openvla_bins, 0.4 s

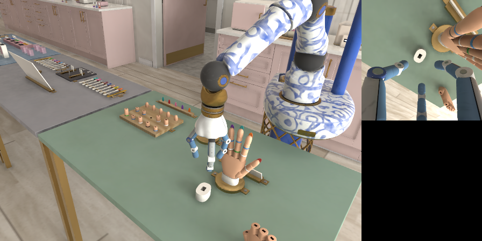R 81 110 781, -2 87 49, 86 26 -44, 62, tips 0 -40 147, 34 19 147, -34 19 147. Base. Camera 622, 2 -87 -49

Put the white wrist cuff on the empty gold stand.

127 180 158 128 128 128 115 128 128 128 128 128 128 128 128 128 128 128 128
